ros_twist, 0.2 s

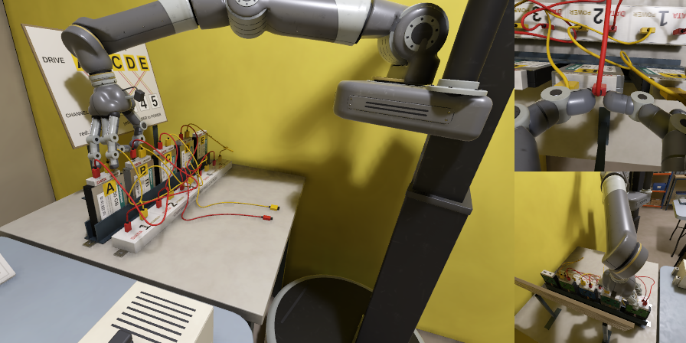R 633 398 203, -19 -16 -97, -33 94 -9, 7, tips 0 -17 159, 30 95 176, 0 13 160, -30 95 176. Base. Camera -53 755 454, 52 -76 -39, -80 -59 8

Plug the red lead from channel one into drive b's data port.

twist: {linear: {x: 0.000, y: 0.000, z: 0.000}, angular: {x: 0.00, y: 0.00, z: 0.00}}
gripper: {position: 0.000}
thumb: {thumb_x: 0.000, thumb_y: 0.000, thumb_z: 0.000}
index: {index_x: 0.000, index_y: 0.000, index_z: 0.000}
middle: {middle_x: 0.000, middle_y: 0.000, middle_z: 0.000}
ring: {ring_x: 0.000, ring_y: 0.000, ring_z: 0.000}
cmd_vel: {linear: {x: 0.000, y: 0.000}, angular: {z: 0.00}}
